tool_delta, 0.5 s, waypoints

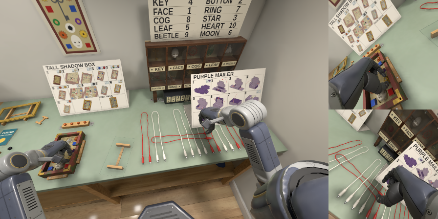R 181 475 333, 0 100 0, -31 0 95, 24, tips 15 19 124, 15 74 125, 7 43 74, -10 40 66, -21 39 59. L -445 583 241, -1 100 1, 13 1 -99, 6, tips 15 -30 124, 16 -59 125, 6 -44 66, -10 -42 59, -22 -41 54. Base. Camera 619, 0 73 68, 100 0 0

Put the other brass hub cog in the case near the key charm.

R500500500500500500501t500500500i500499500m500500500r500500500l500500500 L500500492500500500501t500500500i499496501m500502506r500503506l500500503
